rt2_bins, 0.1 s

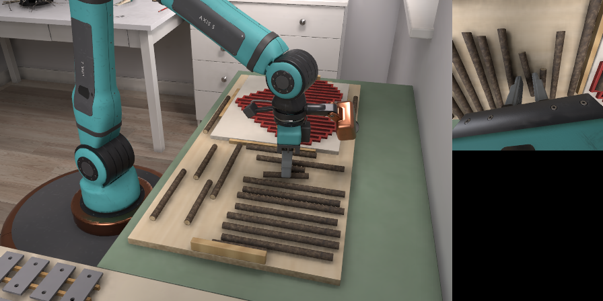R 545 -335 42, 0 0 -100, 17 99 0, 21. Camera 372 -1155 603, 4 85 -52, 100 -6 -2

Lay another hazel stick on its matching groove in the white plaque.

0 128 128 127 128 128 128 206
